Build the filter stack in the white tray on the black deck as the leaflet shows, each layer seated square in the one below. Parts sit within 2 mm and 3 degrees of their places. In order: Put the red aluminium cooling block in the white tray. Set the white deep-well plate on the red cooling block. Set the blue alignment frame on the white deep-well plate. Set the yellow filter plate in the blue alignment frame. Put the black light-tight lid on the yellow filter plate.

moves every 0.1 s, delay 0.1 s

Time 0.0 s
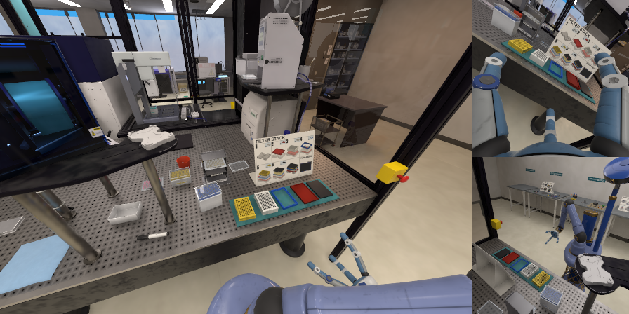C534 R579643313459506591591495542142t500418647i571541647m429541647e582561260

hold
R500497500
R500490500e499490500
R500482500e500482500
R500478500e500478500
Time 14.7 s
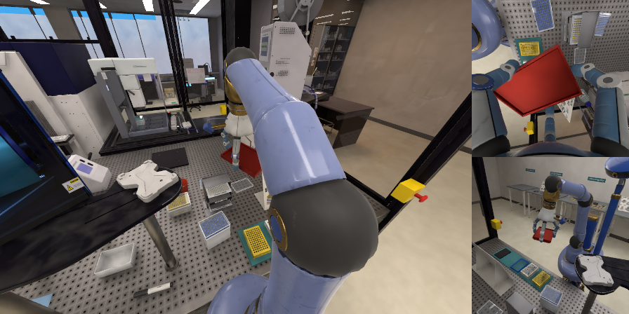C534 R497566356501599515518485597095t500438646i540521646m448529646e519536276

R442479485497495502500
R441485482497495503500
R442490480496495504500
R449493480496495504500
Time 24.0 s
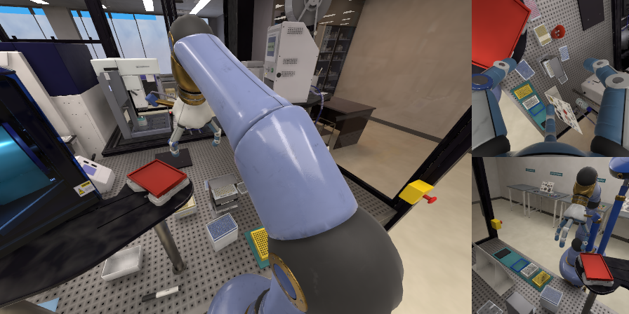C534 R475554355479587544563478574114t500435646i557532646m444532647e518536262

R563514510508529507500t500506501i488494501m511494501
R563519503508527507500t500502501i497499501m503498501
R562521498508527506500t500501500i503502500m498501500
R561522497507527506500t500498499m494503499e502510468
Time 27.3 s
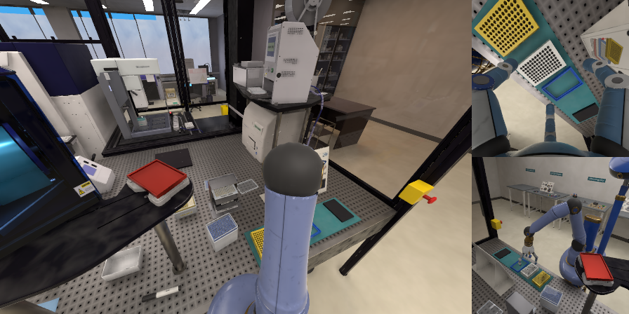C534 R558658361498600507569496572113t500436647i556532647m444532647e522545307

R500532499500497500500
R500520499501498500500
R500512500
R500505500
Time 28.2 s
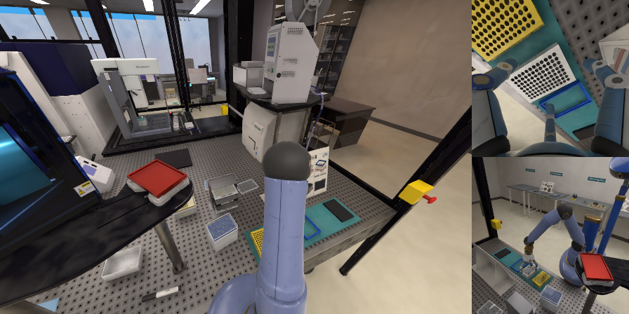C534 R558671361498600507565496576113t500436647i556532647m444532647e525548314

R501510504
R502515505500499500500
R501518504
R501517502
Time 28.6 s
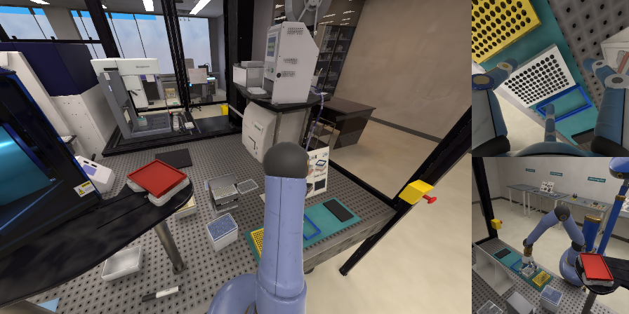C534 R558678362498600506564497577113t500436647i556532647m444532647e526552319

R500514501
R500511500
R500507500
R500503499
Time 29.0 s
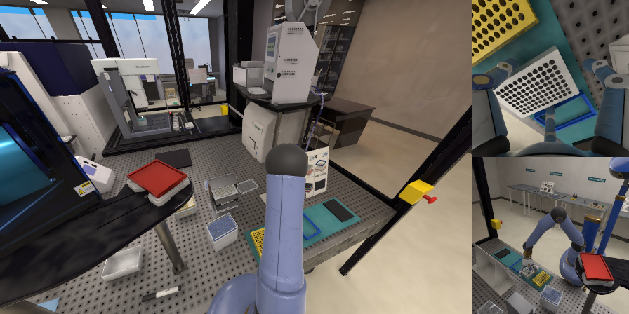C534 R558682363498600506564497577113t500436647i556532647m444532647e528554322

R500501499
hold
Rt500504500i497499500m503499500
Rt500510500i492496500m507496500
Rt500512500i489494500m511494500
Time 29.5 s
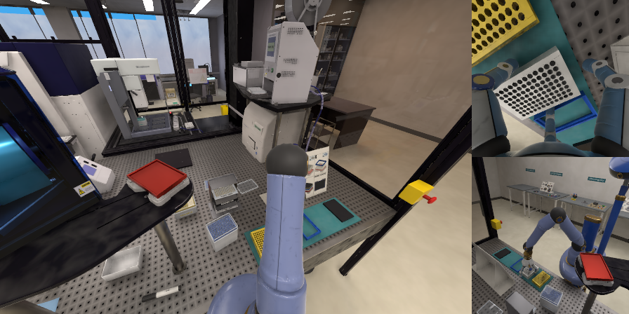C534 R558682362498600507564496577106t500440647i553531646m447531647e528554322

Ri489494500m511494500
Rt500494500i495497500m501500500
Rt500501500i494496500m508494500
Rt500510500i487492499m516488499
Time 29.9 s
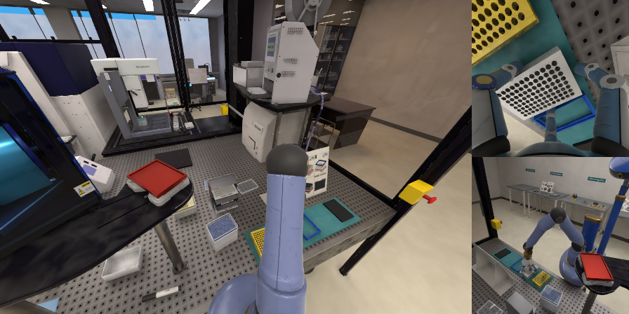C534 R558682362498600507564496577094t500441647i543525646m452529647e528554322

Rt500518499i480488497m524485497
Ri484491497m520486497
Rt500524497i480489495m525483494
Rm525482494
hold
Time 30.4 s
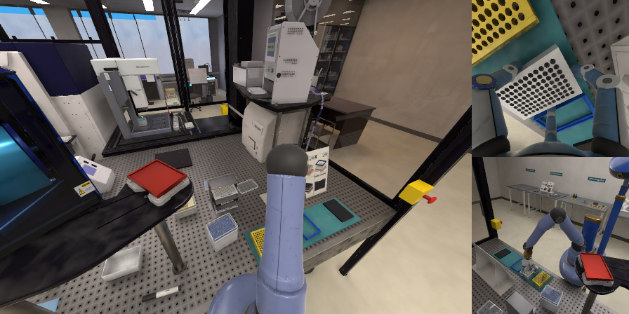C534 R558683362498600507564496577086t500444647i538522646m456529647e528554322

Rt500522498m524480494
R500498500
R500493500t500521498i482489495m523480495
R500486500
R500475500t500520498i483489495m522480495
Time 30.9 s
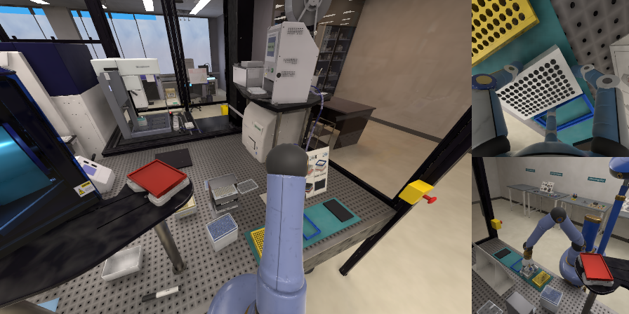C534 R558679362498600507564496577086t500444647i538522646m456528647e527553320

R499465500
R496456500500499500500i484490496m521480495
R492450498501498500500m521481495
R484446495501496499500
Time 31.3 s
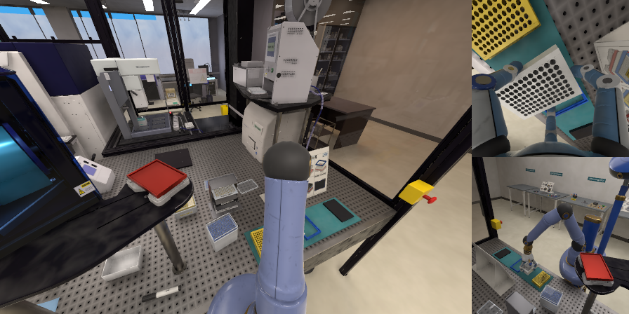C534 R557664362498600507563496577086t500443646i537522646m455528647e523545307

R476445492502494499500
R471445490502493499500
R468445489502493499500
R468447489502493499500
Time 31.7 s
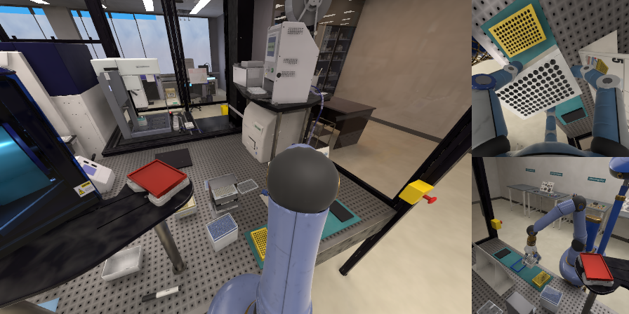C534 R547640358499599511556492582086t500443646i537522646m455528647e524537283

R468447489502492499500
R468447489502492500500i485490496m520480495
R468447490502492500500
R466447492502492499500
